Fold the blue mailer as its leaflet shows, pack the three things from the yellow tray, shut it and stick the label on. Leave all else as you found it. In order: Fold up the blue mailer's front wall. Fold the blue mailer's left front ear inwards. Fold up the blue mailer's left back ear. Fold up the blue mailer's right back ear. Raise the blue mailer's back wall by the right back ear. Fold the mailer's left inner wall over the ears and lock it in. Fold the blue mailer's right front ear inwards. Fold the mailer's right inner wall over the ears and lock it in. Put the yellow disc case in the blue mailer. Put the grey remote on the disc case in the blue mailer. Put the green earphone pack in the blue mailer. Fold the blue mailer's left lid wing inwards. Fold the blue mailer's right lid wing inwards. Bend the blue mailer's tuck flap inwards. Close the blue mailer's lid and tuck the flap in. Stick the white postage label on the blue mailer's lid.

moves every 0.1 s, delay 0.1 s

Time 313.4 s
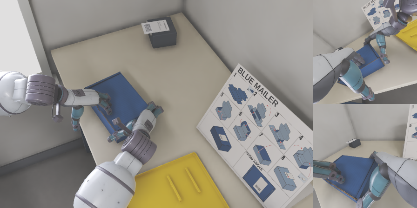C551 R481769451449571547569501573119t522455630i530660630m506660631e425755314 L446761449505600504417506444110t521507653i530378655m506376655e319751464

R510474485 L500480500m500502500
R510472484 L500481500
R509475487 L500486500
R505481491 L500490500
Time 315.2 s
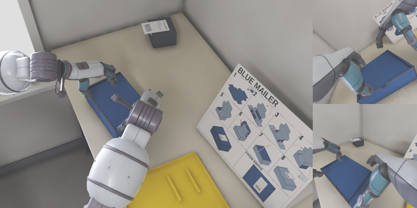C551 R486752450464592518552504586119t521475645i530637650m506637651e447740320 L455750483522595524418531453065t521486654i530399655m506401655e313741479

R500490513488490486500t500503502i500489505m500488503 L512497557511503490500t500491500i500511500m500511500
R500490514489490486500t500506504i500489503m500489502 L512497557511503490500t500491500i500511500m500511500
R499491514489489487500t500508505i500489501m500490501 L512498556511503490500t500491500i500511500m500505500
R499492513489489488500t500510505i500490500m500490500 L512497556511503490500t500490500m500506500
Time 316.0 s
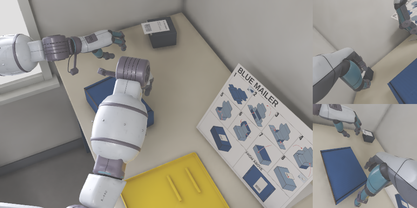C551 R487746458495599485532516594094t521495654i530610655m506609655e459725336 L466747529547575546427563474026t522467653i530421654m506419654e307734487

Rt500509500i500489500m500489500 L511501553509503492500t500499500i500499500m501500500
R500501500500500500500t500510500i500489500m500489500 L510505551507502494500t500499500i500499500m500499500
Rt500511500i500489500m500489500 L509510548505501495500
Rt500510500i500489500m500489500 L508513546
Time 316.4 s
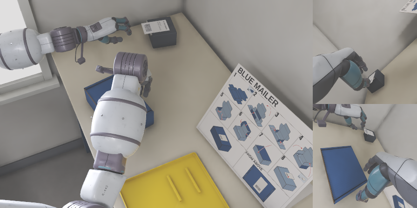C551 R487746458496599484531517594069t521506654i529596655m506596655e459725337 L471748550555566551431571483028t522467653i530418654m506418654e313734487

Rt500510500i500489500m500489500 L506515544501500498500
Rt500510500i500489500m500489500 L506513542501499498500
Rt500511500i500489500m500489500 L505514537500499498500
Rt500511500i500489500m500488500 L504511529
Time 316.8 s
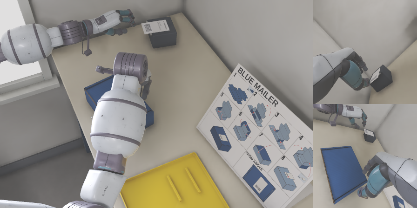C551 R487746458496599484531516594047t521517654i529584655m506584655e459725337 L473753565556564552433573483028t522467653i530418655m506418654e322732487

Rt500511500i500494500m500494500 L503506520500500499500
Rt500512500i500494500m500495500 L501503509
Rt500512500
Rt500512500 L500500500
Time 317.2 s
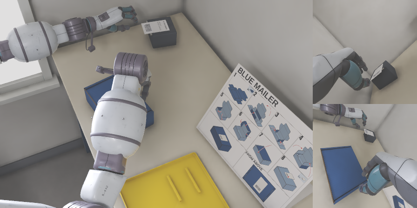C551 R487746458495599484531517594021t521532654i529574655m506574655e459725337 L474756573557563552434573483028t522467653i530418655m506418654e326731487

Rt500502499i500498499
Rt500506498i500495498m500498499
R500500500t500502500i501500500m500500499
Rt500504501 L500501500
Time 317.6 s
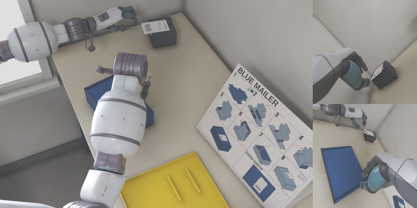C551 R487746458495599484531517594012t521540653i530571654m506573654e459725337 L474756573557563552434573483028t522467653i530418655m506418654e326731487

Rt500503501i500503501 L502504501501500497500
Rt500504499i500498499m500499500 L505511502502500495500
Rt500502500i500501500m500500501 L509520503502500492500
Ri500501500 L513524505503499490500
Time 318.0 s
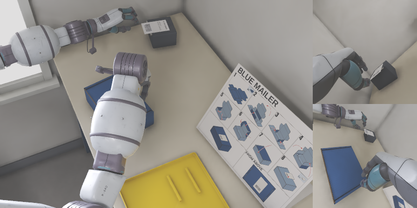C551 R487746458495599484531517594008t522543653i530572654m506573654e459725337 L476759574561559553439578485028t522467653i530418655m506418654e333736480

L516524505502499491500
L518519504502499493500
L518510505e540489488
L517506503e533486494
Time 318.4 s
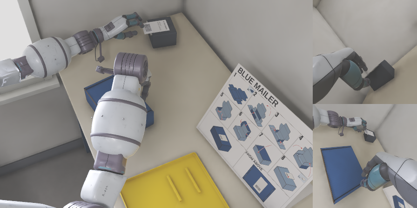C551 R488746458496599484531516594010t522543654i530573655m506573655e459725337 L483766575567551554447584486028t522467653i530418655m506418654e351736471

L514502503500499500500e523486499
L511500503e516488502
L508501502
L505501501500500500500
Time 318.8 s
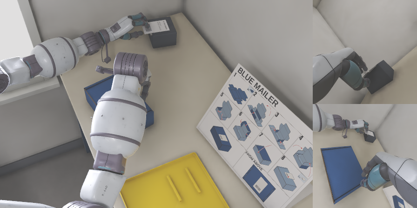C551 R487746458495599484531517594010t522543654i530573655m506573655e459725337 L488767576566551555447584486028t522467653i530418655m506418654e359731471

hold
L501499501
L500501500
hold
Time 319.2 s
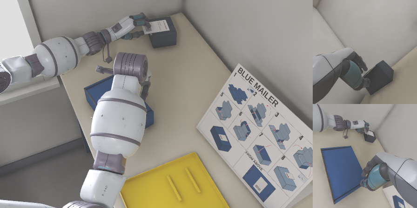C551 R487746458495599484531517594010t522543654i530573655m506573655e459725337 L489767577567551555448584486028t522467653i530418655m506418654e360730471

hold
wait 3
Le504502495
Le507502493
Le508501492
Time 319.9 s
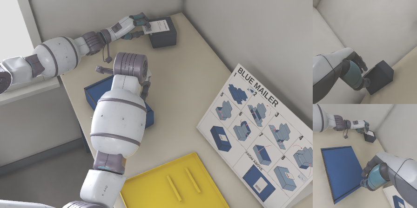C551 R487746458495599484531517594010t522543654i530573655m506573655e459725337 L489767577567551555447584486028t522467653i530418655m506418654e361731470

Li500501500m500501500
Lt500496500i500504500m500504500
Li500505500m500505500
Lt499496500i500505500m500505500
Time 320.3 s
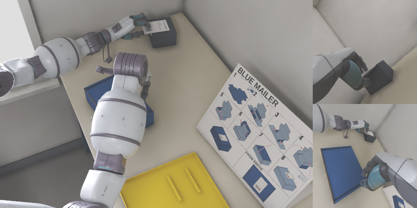C551 R487746458495599484531517594010t522543654i530573655m506573655e459725337 L489767577567551555447584486021t522463653i530422655m506422654e362730469

Lt499496500i500505500m500505500
Li500505500m500505500
Lt500496500i500505500m500505500
Lt500496500i500506500m500505500
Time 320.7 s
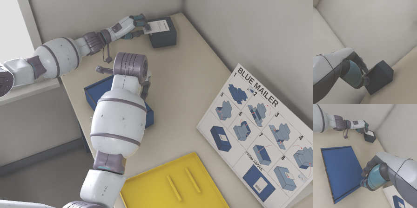C551 R487746458495599484531516594010t522543654i530573655m506573655e459725337 L489767577567551555448584486012t521459653i530427655m506428655e362730469

Lt500496500i500500499m500505500
Lt500496500i500499499m500505500
Lt500496500m500505500
Lt500496500m500501500
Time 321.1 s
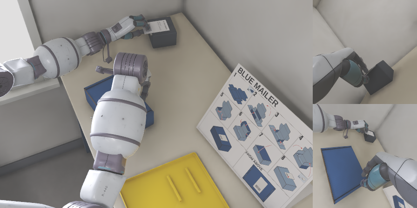C551 R487746458495599484531517594010t522543654i530573655m506573655e459725337 L489767577567550555448584486005t521455653i530426654m506432655e362731469

Lt500496500i500499500
Lt500496500
Lt500496500
Lt500498499i500502500m500503499
Lt501494497i500504499m500504498
Lt501491496i500506498m500506497
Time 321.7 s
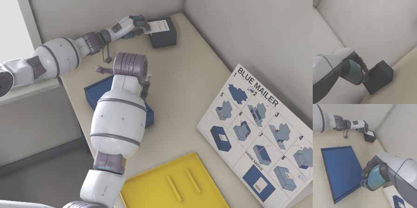C551 R487746458495599484531516594010t522543654i530573655m506573655e459725337 L489767577567550555448584486003t522452653i530426654m506431655e362731469

hold
hold
Lt501493498
hold
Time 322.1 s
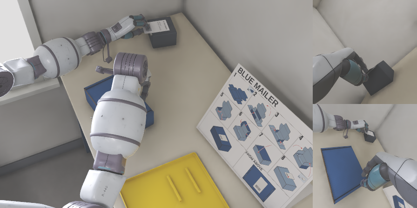C551 R487746458495599484531517594010t522543654i530573655m506573655e459725337 L489766577567550555448584487000t521450652i530428654m505431655e362730469

L500501500
hold
L501501501
hold
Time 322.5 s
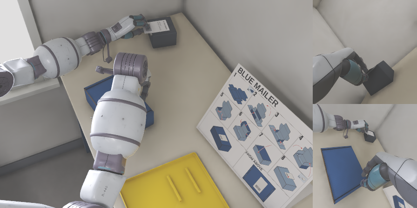C551 R487746458495599484531517594010t522543654i530573655m506573655e459725337 L489766577567550555448584487000t521450652i530428654m505431655e362730469

hold
L501501500
L500500500
L499499500
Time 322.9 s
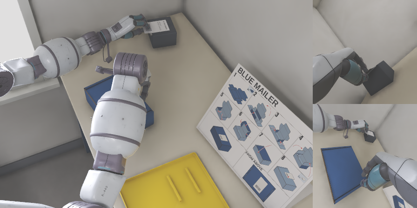C551 R487746458495599484531516594010t522543654i530573655m506573655e459725337 L489766577567550555448584486000t521449652i530428653m505432654e362731469

L498498500
L495495499
L492490498
L488480498
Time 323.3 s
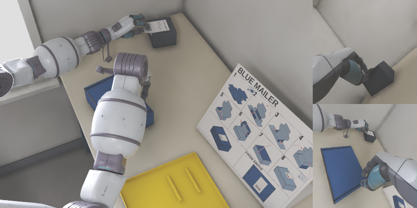C551 R488746458495599484531517594010t522543654i530573655m506573655e459725337 L488764576566551555447584486000t522448652i530428653m505433654e359733468

L488469497t500498499i500502499m501503499
L488462492t500499500i500502500
L488462484500499500500
L487471471500498500500
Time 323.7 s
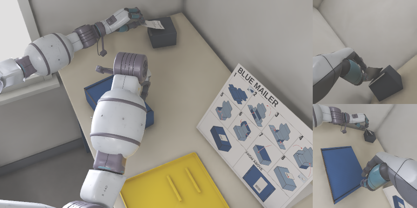C551 R487746458495599484531516594010t522543654i530573655m506573655e459725337 L482751573566551556447584485000t522449652i530429654m506434654e344739471

L487481459500496499500m500501499
L486492448501495499500t500496499
L486496444501495499500t501495498i500502499e476532461
L485497443501494499500t501494498i500503498m500502499e479530457
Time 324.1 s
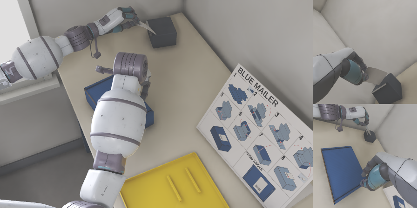C551 R487746458495599484531517594010t522543654i530573655m506573655e459725337 L477745554562551560449584482000t522449652i530429654m506434654e330750462

L485498443501494499500e483527455
L485499443501494499500i499504499m500503499e486525451
L485499444501494499500e489524448
L486499443500493499500e491521447
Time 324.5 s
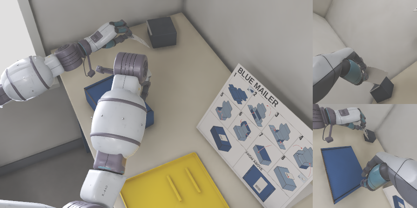C551 R487746458495599484531516594010t522543654i530573655m506573655e459725337 L470744531558549565452585479000t522448652i529429653m506434654e323760444

L486499443500493500500e488517453
L486497443501494500500m500503499e483511467
L485499444501494500500e477507483
L485500444501493500500t500494498e475504496
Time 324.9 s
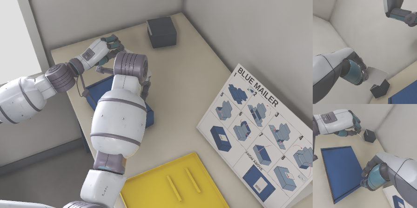C551 R488746458495599484531516594010t522543654i530573655m506573655e459725337 L464743508553549570454585475000t522449652i529429654m506434654e316765431

L486499444500493500500e477501505
L489499445500494500500e483498510
L492500446501495500500e491500499
L499501451501496500500e501501496
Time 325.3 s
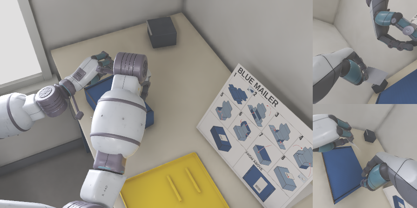C551 R487745458496599484531516594010t522543654i530573655m506573655e459725337 L458742488548548574457586472000t522448652i529429654m506434654e308765432

L508502455500497500500e510499503
L516502463501498499500e518496513
L520503469e521495512
L517504477e519496510
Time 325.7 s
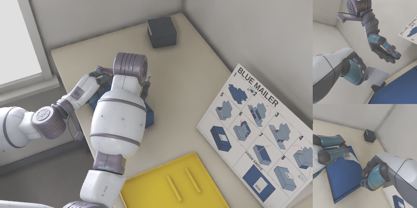C551 R487746458496599484531517593010t522543654i530573655m506573655e459725337 L462743469545547576459587471000t522448652i529429654m506434654e314764435

L512501484e514496509
L506501492e507497506
Lt500497499i501502499m500502499
hold
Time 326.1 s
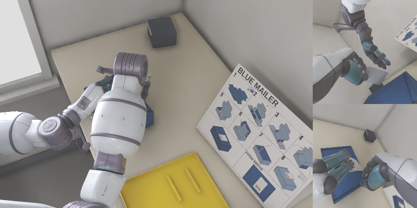C551 R487746458496599484531516594010t522543654i530573655m506573655e459725337 L465743465545546576459587471000t522448652i529429654m506434654e318763437

Lt499498499
L500500500
hold
hold
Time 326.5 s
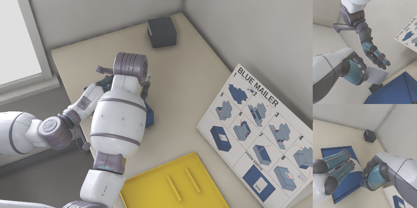C551 R487746458495599484531517594010t522543654i530573655m506573655e459725337 L465743465545547576459587471000t522449652i530430653m506434654e318763437

L500499500
hold
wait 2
L499502500
L498505500
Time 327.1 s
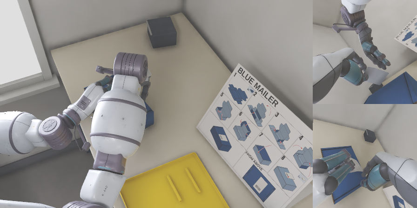C551 R487746458495599484531517594010t522543654i530573655m506573655e459725337 L465743465545547576459587471000t522449652i530430653m506434654e318763437

L496510500
L495513500500499499500
L494516499501499499500
L493518497
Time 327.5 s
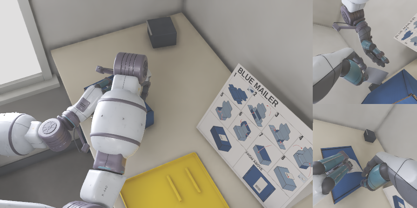C551 R487746458495599484531517594010t522543654i530573655m506573655e459725337 L464747465545546576460587471000t522449652i530430653m506434654e315763436

L493518496501500499500
L493517496
L494515497501500499500
L495512497
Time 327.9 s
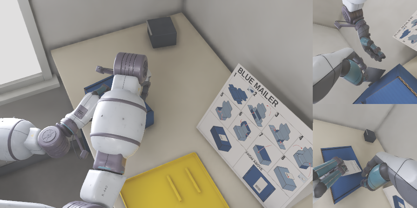C551 R487746458495599484531516594010t522543654i530573655m506573655e459725337 L461755463546545577461588472000t522449652i530430653m506434654e311764435

L496508498
L498505498500500499500
hold
hold
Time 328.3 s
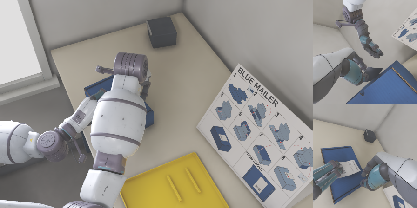C551 R487746458495599484531516594010t522543654i530573655m506573655e459725337 L460757462546544577462588473000t522449652i530430653m506434654e310764435

L500500500
Le501500503
hold
hold
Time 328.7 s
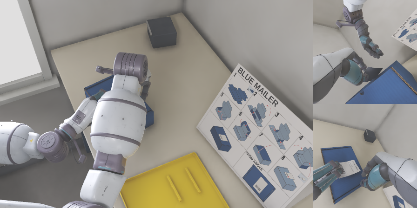C551 R487746458495599484531517594010t522543654i530573655m506573655e459725337 L460757462546544577462588473000t522449652i530430653m506434654e310764435

R497501505
R493504511
R486509520
R483512525500499500500
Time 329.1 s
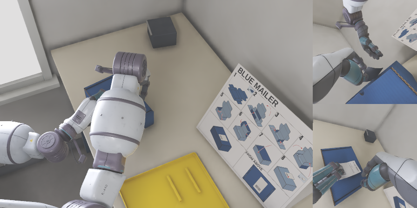C551 R485748462495599484531517593010t522543654i530573655m506573655e458726340 L460757462546544577462588473000t522449652i530430653m506434654e310764435

R482517527
R484519524
R488520517
R493518510
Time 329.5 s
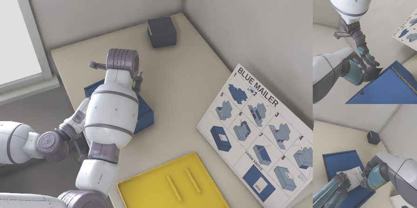C551 R478755472495599484531517594010t522543654i530573655m506573655e454728348 L460757462546544577462588473000t522449652i530430653m506434654e310764435

R496515505
R498513502 L500500500
R500510500
R500508500
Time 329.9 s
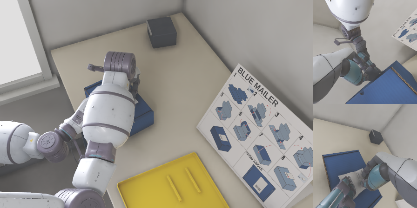C551 R478760473496599484531517594009t522543654i530573654m506572654e452729348 L460757462546544577462588473000t521450652i530431653m505434654e310764435

R500507500
Lt500494498
R500507499m499503500 Lt500493498i499501500
Ri500503502m499504501 Lm501504499
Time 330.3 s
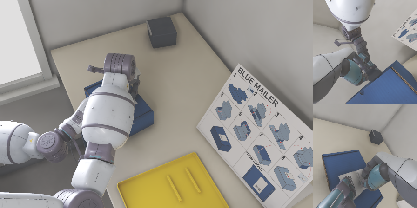C551 R478760473496599485531516594008t522543654i530571654m506571654e452730348 L460757462546544577462588473000t522450652i530431653m505433654e310764435

Ri500504502
R500506498i500505502 Li500502499
Ri500506502m500503502 Lm500504498
Ri500507502
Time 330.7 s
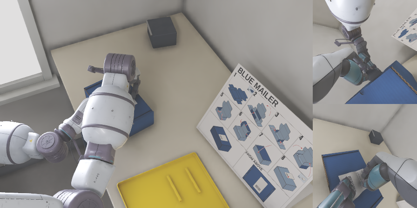C551 R477760473496599485531515594008t522543654i530570654m505573654e452730348 L459757462546544577462588473000t522450652i529431653m506433655e310764435

R500507499 Li500501500
R500508499i501508502m500503502
hold
Ri501509502
